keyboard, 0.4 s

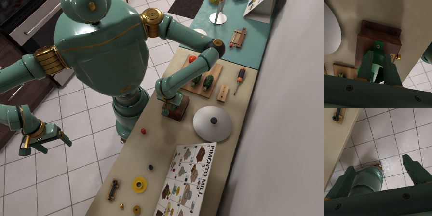R -471 702 172, 7 97 -23, -96 0 -29, 90. L 8 801 408, 10 99 13, -91 3 42, 20. Base. Camera 940, -5 90 43, 100 5 0

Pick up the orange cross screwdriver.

L> a2 r15 s3
